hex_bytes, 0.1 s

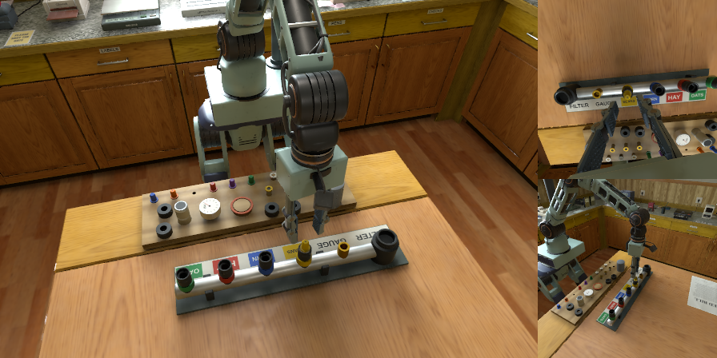R 58 547 414, 0 100 0, -92 0 -38, 42. Base. Camera 694, -1 71 70, 100 2 0

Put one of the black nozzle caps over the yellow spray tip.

6F776F7E5800803643A9D800800800
